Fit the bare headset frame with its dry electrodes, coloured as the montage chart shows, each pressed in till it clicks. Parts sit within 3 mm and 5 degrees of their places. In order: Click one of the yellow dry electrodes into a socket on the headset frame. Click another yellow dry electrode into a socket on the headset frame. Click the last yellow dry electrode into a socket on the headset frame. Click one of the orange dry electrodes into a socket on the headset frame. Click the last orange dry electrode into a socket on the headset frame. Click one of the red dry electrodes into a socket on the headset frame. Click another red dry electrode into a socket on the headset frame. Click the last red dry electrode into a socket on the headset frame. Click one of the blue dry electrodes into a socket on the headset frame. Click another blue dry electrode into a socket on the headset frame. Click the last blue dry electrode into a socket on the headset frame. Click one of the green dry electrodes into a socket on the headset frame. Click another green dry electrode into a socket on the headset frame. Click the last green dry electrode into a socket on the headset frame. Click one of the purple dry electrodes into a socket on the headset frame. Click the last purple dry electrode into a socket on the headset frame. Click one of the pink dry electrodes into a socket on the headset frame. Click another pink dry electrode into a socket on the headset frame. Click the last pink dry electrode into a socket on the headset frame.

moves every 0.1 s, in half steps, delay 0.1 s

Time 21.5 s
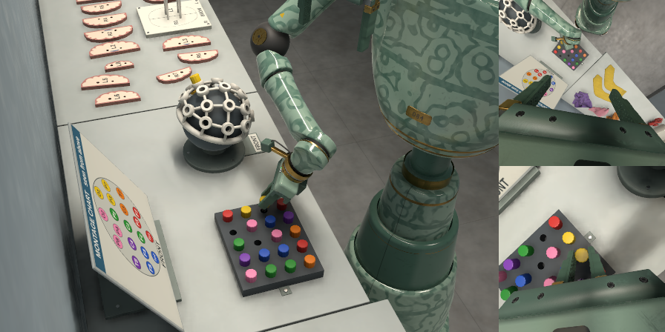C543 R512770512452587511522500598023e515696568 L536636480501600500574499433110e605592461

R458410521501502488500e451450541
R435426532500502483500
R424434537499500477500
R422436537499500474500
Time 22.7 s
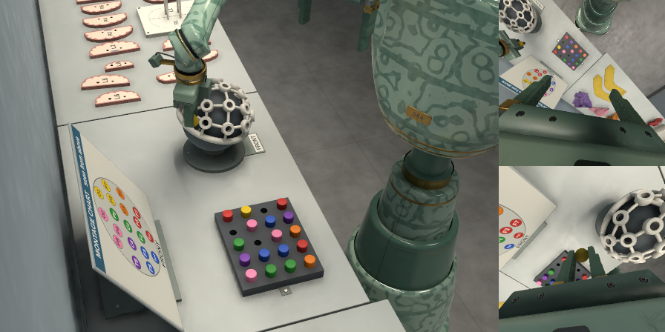C543 R467727535498600507521493598023e496662597 L536636480501600500574499433110e605592461

R434476576499500474500
R440486577499500477500
R450494577500500480500
R458502576498498482500
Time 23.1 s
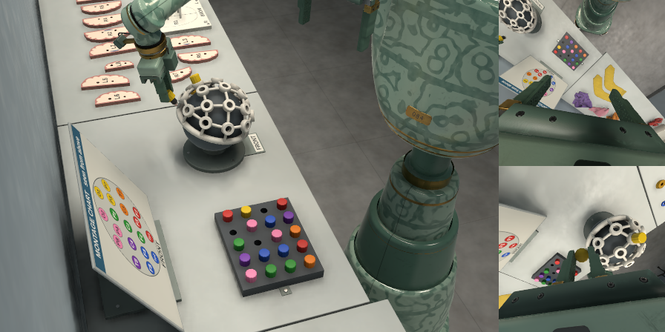C543 R453723552517598505520491598023e495659599 L536636480501600500574499433110e605592461

R465508576500500483500
R472516573500500486500
R491530567500500490500
R511542557500500493500
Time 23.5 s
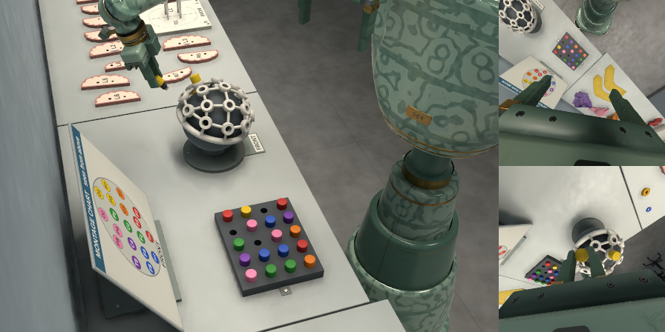C543 R446726568530595504518490598023e495660595 L536636480501600500574499433110e605592461

R522538535
R523526512501500498500
R519514501
R511508498
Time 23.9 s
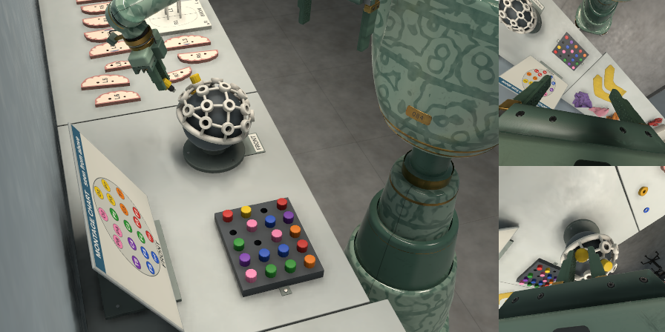C543 R450733574533594504518489598023e496662599 L536636480501600500574499433110e605592461

hold
hold
hold
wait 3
R507504500
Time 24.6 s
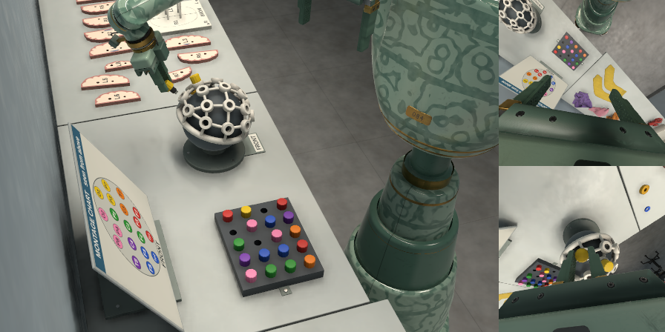C543 R451734574533594504518489598023e497662600 L536636480501600500574499433110e605592461

R514510500
R520516502
R524518500
R526520499
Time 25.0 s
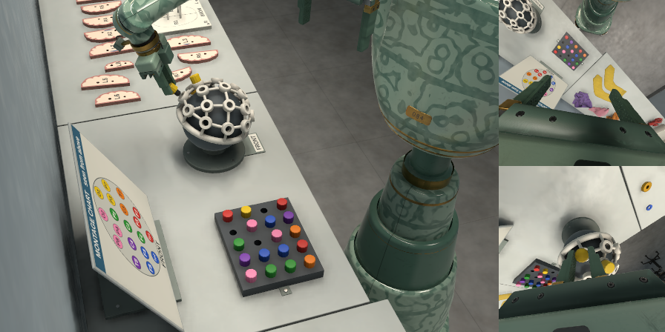C543 R454736574532594505518489598023e498662602 L536636480501600500574499433110e605592461

R523520499
R523518499
R521516498
R522516496500498497500
